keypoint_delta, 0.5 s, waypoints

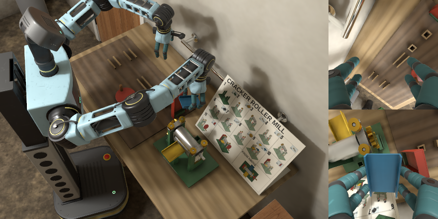R 109 1071 788, -12 99 -10, -30 6 95, 51, tips 19 -33 131, 19 34 131, -19 34 131, -19 -33 131. L -3 1039 1069, 2 98 22, -30 22 -93, 85, tips 19 51 131, 19 -51 131, -19 -51 131, -19 51 131. Base. Camera 2119, 0 82 57, 100 1 0

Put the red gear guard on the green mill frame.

R526522461488500513505499488t500511498i500482496m500483497r500518496 L524506432604491497391518460t500499500i500500500m500500500r500500500 B500500500
